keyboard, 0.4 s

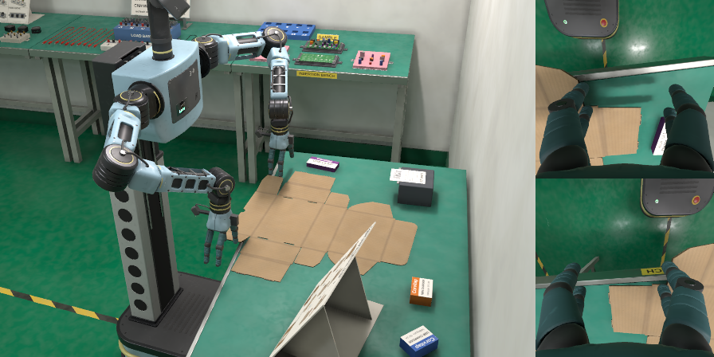R -160 1145 1463, -3 100 -6, 35 6 93, 107, tips 19 -66 131, 19 58 134, -19 57 134, -19 -66 131. L 21 1145 1944, 2 100 6, 35 -6 93, 106, tips 19 66 131, 19 -56 134, -19 -56 134, -19 66 131. Base. Camera 1193, -1 53 85, 100 2 0

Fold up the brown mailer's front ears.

R> d11 r28 w32 z4 index 0 7 -4 middle 0 7 -4 L> a13 r28 s31 z6 index 0 -7 -4 middle 0 -6 -4
